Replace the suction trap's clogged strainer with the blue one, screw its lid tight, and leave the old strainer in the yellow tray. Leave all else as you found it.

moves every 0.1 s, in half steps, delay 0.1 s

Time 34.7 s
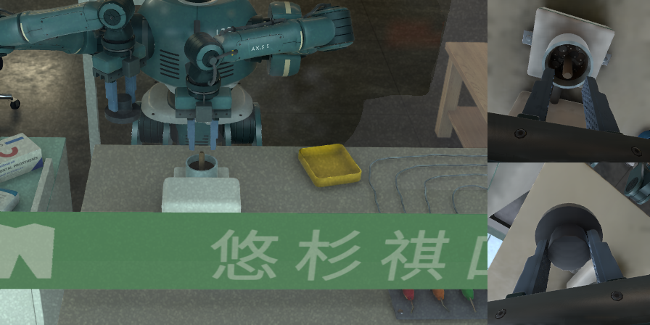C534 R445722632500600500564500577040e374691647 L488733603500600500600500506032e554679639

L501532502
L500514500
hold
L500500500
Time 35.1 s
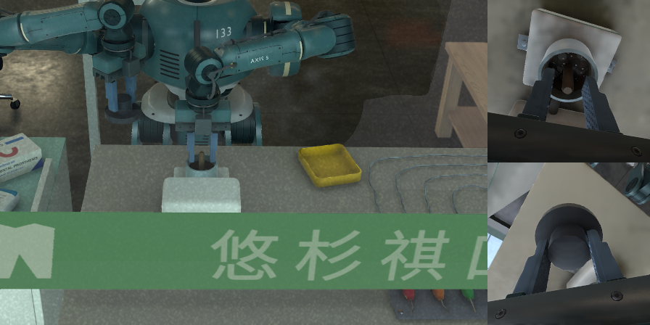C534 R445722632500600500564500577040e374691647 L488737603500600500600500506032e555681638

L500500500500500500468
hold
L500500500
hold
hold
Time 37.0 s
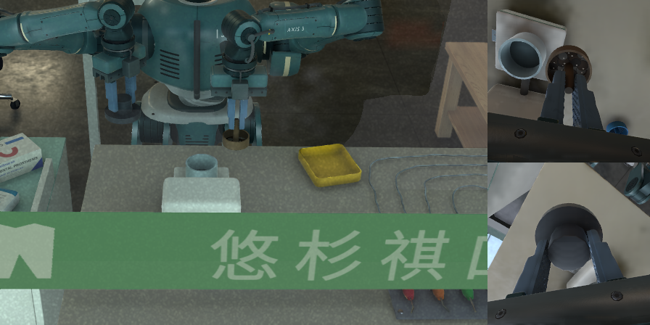C534 R445722632500600500564500577040e374691647 L508721611500600500600500507010e573675649

L602520538e589530556
L602524538e582534562
L600526539e578540566
L600528539e573546571
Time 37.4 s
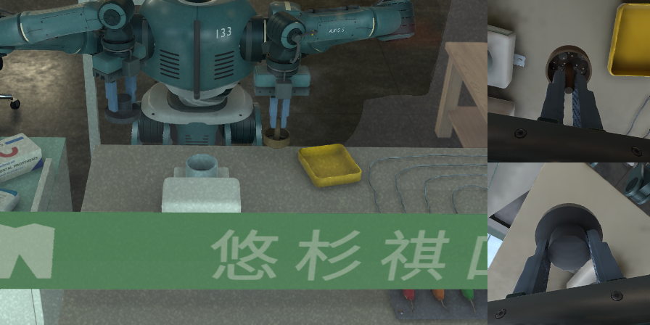C534 R445722632500600500564500577040e374691647 L530725619500600500600500507010e592681661

L597532538e567550572
L592534537e557554570
L581534531e547550566
L557528521
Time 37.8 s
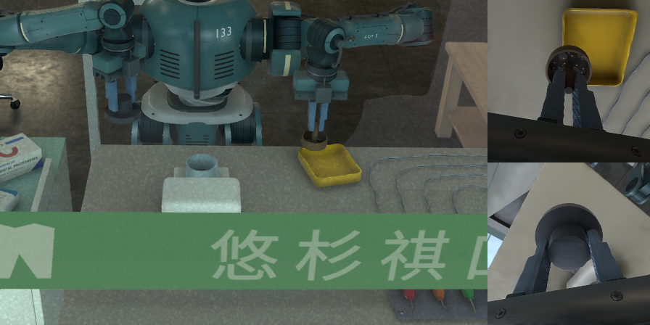C534 R445722632500600500564500577040e374691647 L551732627500600500600500506010e607692677

L533520513
L512512505
L503504501
hold
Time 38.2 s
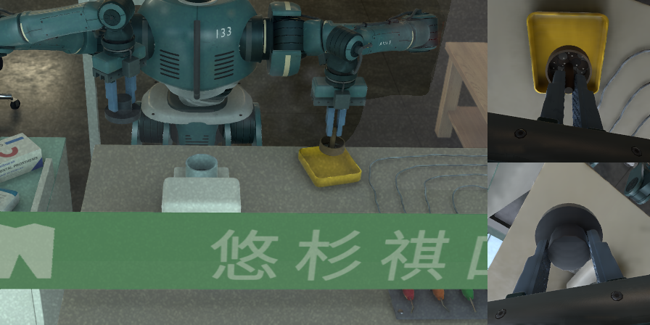C534 R445722632500600500564500577040e374691647 L560736631500600500600500506010e611698684

hold
L500508500
L500520500498500501500
L500536500
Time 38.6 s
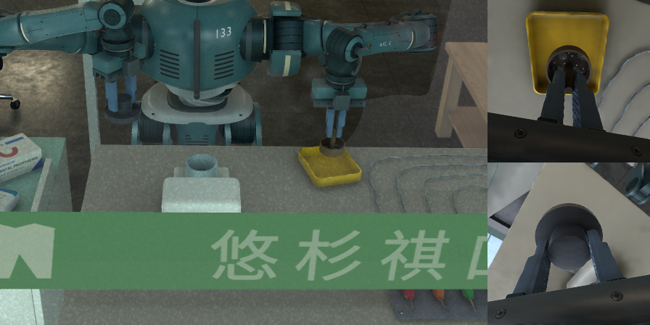C534 R445722632500600500564500577040e374691647 L560738631500600500600500506010e611698684

L500546500
L500544500
L500536500
L500524500
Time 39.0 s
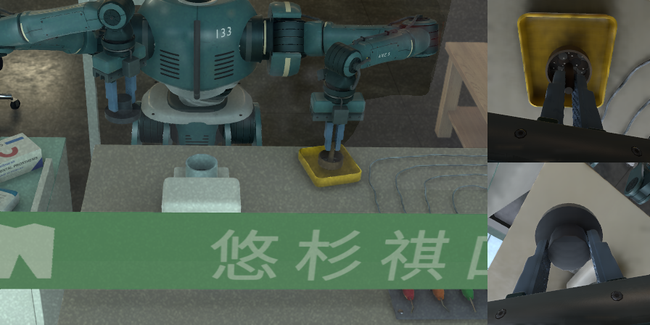C534 R445722632500600500564500577040e374691647 L560747630500600500600500506010e612701685

L500514500
L500506500
hold
hold
L500498500500500500500
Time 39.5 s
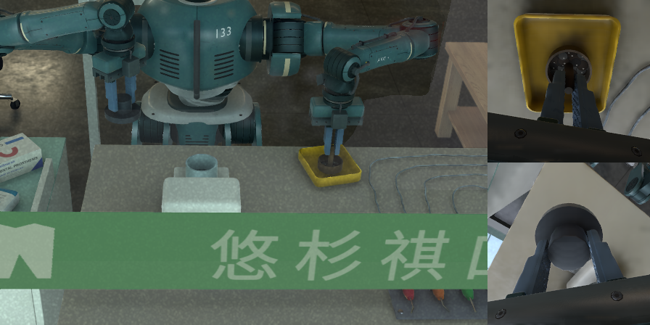C534 R445722632500600500564500577040e374691647 L560748630500600500600500506010e612702685

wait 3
L500496500
hold
hold
L500500500
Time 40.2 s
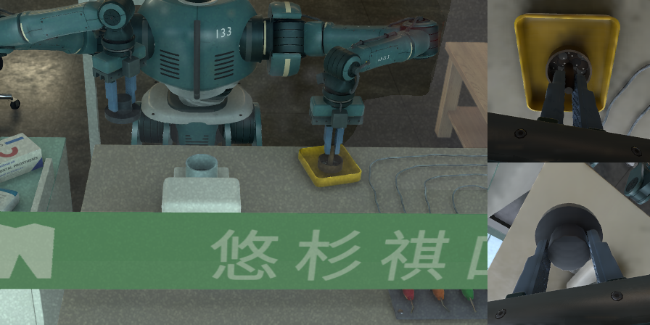C534 R445722632500600500564500577040e374691647 L560748631500600500600500506010e612702685

hold
L500504500500500500522
hold
hold
hold
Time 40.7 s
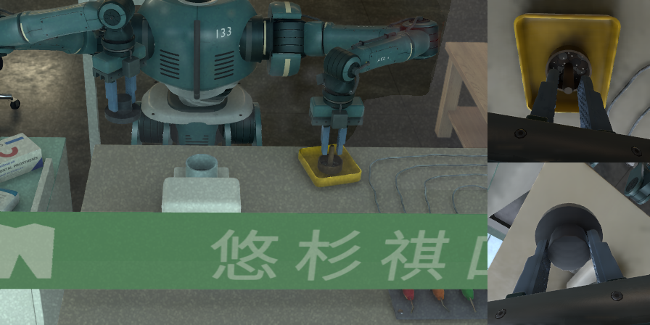C534 R445722632500600500564500577040e374691647 L560748630500600500600500506027e612702685

hold
hold
L500496500
L500490500501500502500
L500476491
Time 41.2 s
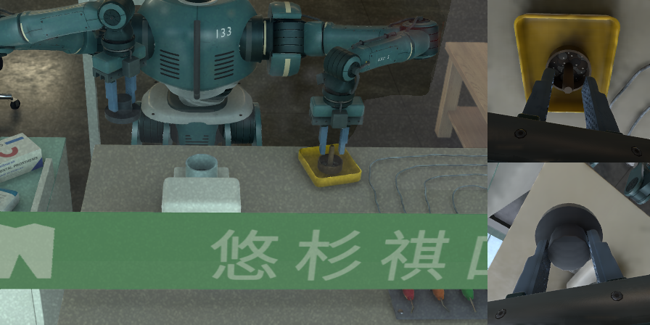C534 R445722632500600500564500577040e374691647 L560748631500600500600500506032e612702685

L498458474
L499452449
L498460425
L499472409500498500500
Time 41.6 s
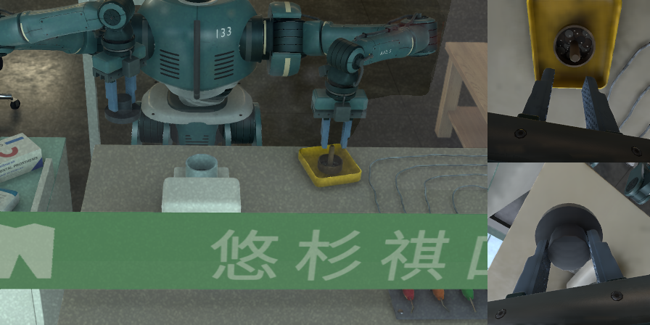C534 R445722632500600500564500577040e374691647 L559740623499600500600501506032e610698680

L498480403498496501500e460470437
L497486401e455472437
L497488401497498499500
L498492398497496499500
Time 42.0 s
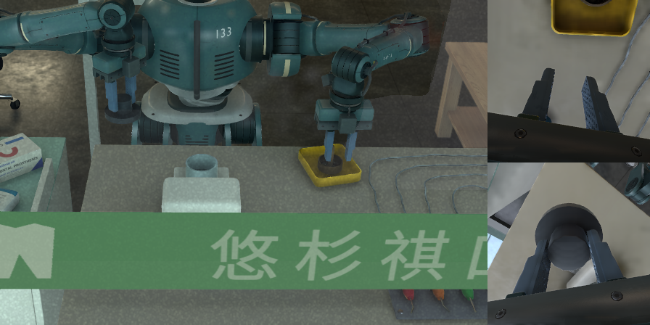C534 R445722632500600500564500577040e374691647 L559735602499600500600501508032e601692667

L498496398
L498498398497498499500
L498500398496496497500e425494435
L499504400
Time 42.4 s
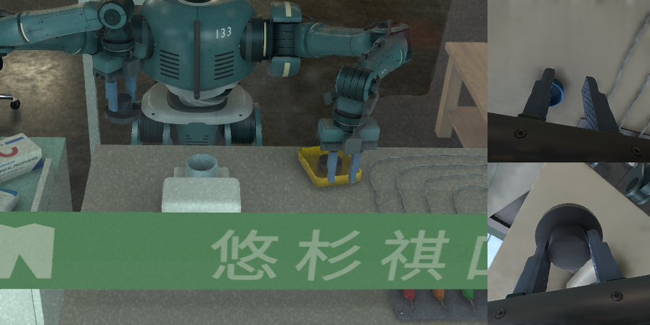C534 R445722632500600500564500577040e374691647 L558734578499600499599501511032e584690648

L500508406496498500500
L499514427496498500500
L501514453
L501510475497498499500
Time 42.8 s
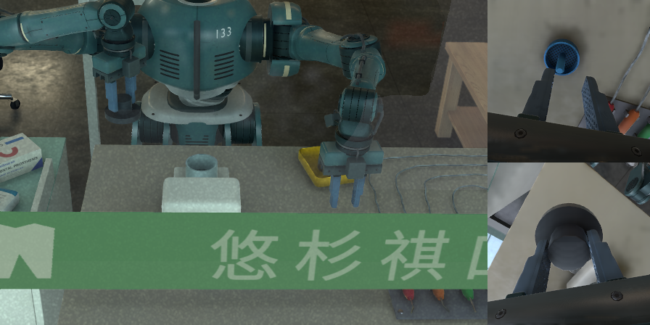C534 R445722632500600500564500577040e374691647 L557736562499600497599501512032e568694638

L502506490
hold
hold
L494512501499500498500
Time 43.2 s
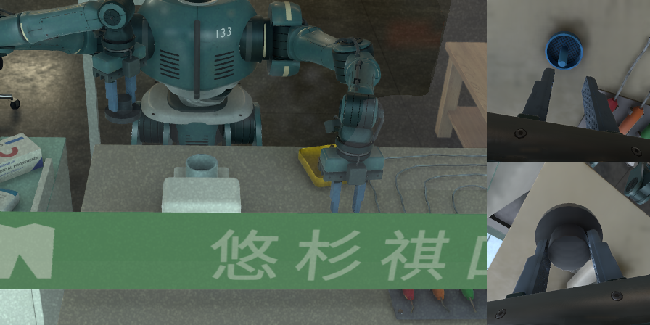C534 R445722632500600500564500577040e374691647 L558737561499600497599501513032e567694637

L489526501500500496500
L489544501
L494556501
L496550502
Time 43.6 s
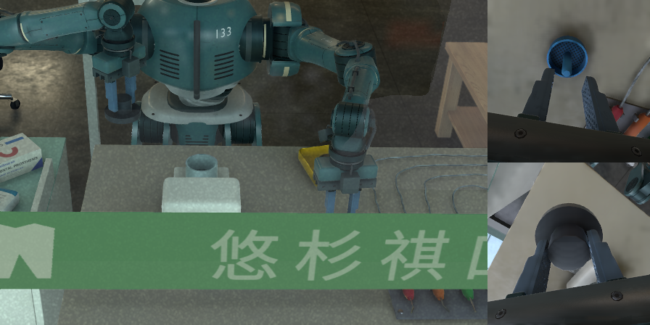C534 R445722632500600500564500577040e374691647 L556746561501600497599499513032e569698637

L498532501
L500516500
hold
hold
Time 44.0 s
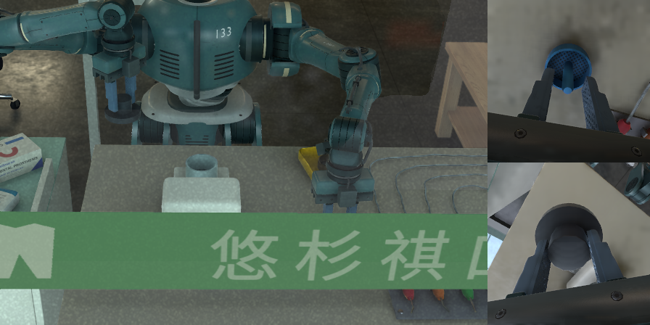C534 R445722632500600500564500577040e374691647 L555750561501600497599499513032e571700637

L500498500500500500468
hold
hold
hold
hold
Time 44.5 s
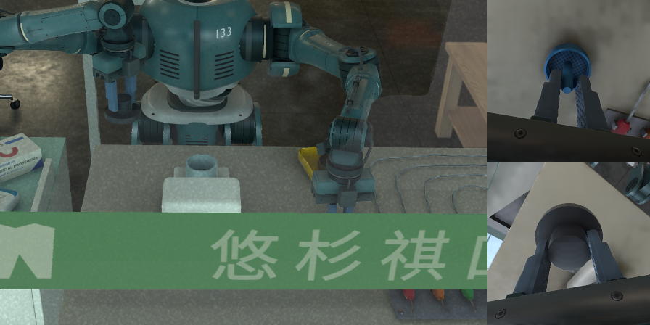C534 R445722632500600500564500577040e374691647 L555750561501600497599499513013e571700637

hold
hold
hold
L500488500e496488502
L498470501499500503500e496482502
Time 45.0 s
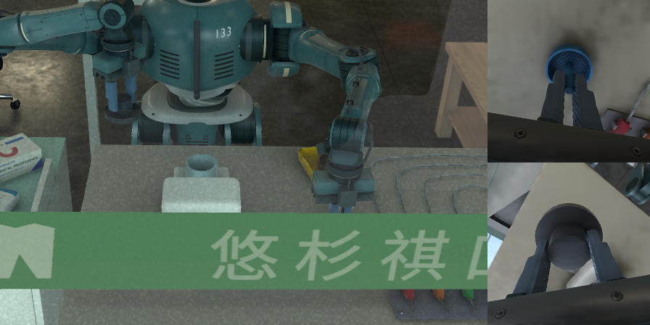C534 R445722632500600500564500577040e374691647 L555750561501600497599499513010e571700637

L493440504e492474502
L487420509e486464503
L470408517e483452506
L457408526
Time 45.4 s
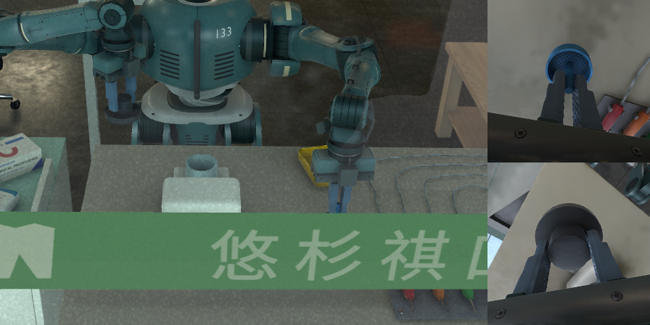C534 R445722632500600500564500577040e374691647 L553736563500600496599500513010e569694638

L445416534
L435428539
L424440545
L419448547
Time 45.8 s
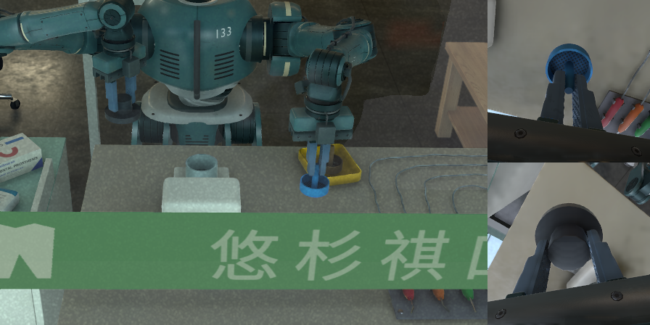C534 R445722632500600500564500577040e374691647 L541719570500600496599500513010e567685640

L416460551e487468511
L412470553e485470510
L411478554e481476507
L409486555e480480505
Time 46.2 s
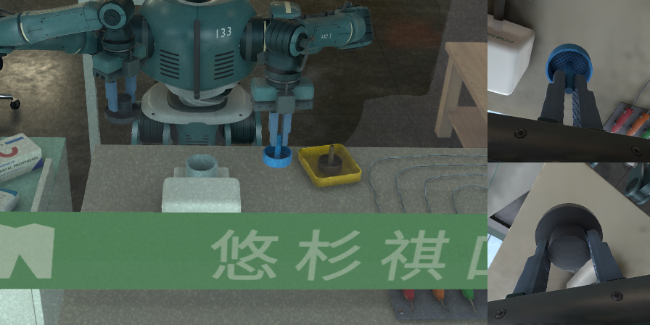C534 R445722632500600500564500577040e374691647 L523711581501600496599500513010e564678643

L409496555
L409504555
L412516553
L414528552
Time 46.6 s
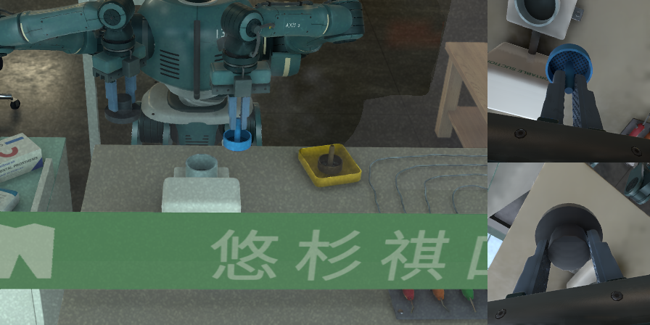C534 R445722632500600500564500577040e374691647 L501711595501600496599500513010e558674643

L424544545e471500492
L439554535e478504491
L465548520
L487536509
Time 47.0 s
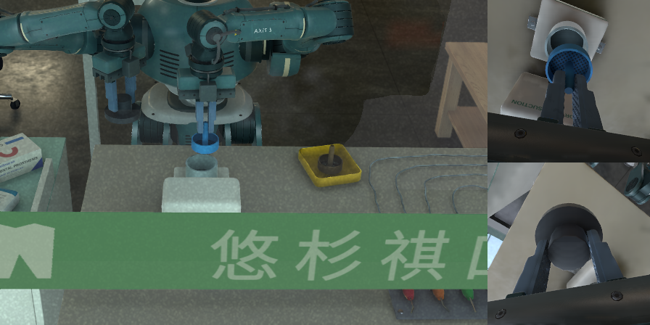C534 R445722632500600500564500577040e374691647 L488720602501600496599500513010e554674642

L496520502
L500506500
hold
hold
hold
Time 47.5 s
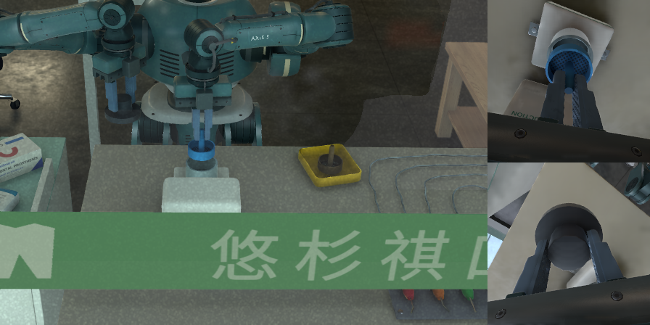C534 R445722632500600500564500577040e374691647 L487724603500600496599500513010e554676640

hold
L502504499502500499500
L502508499
L502512499
L500512500
L500512500
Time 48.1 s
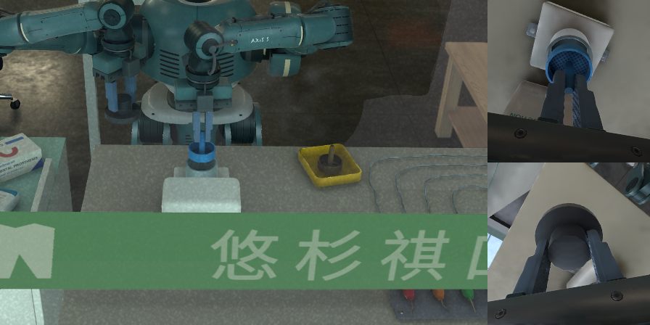C534 R445722632500600500564500577040e374691647 L488725602500600497599500513010e554677640

L500510500
L500510500
L500512500
L500512500
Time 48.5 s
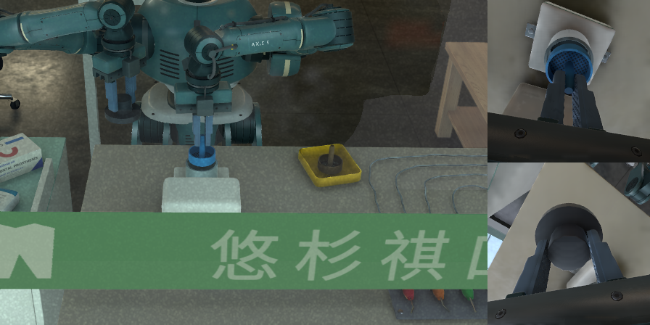C534 R445722632500600500564500577040e374691647 L488728602500600497599500513010e554678640

L500512500
L501512502
L501512502
L500512500
